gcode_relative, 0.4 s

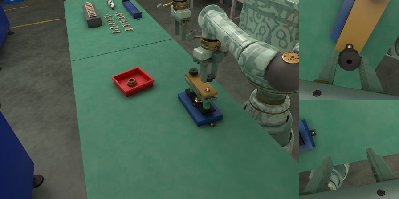R 340 -270 230, 1 1 -100, -3 -100 -1, 59. L 374 45 198, 0 1 -100, -98 -17 0, 35. Base. Camera 774 669 687, -21 -75 -62, -94 33 -8

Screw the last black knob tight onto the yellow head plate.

T1 G91 G1 X-1.9 Y-14.5 Z1.3
T2 G91 G1 X-0.2 Y-1.6 Z-9.0 A0.0 B0.0 C0.0 S0.2
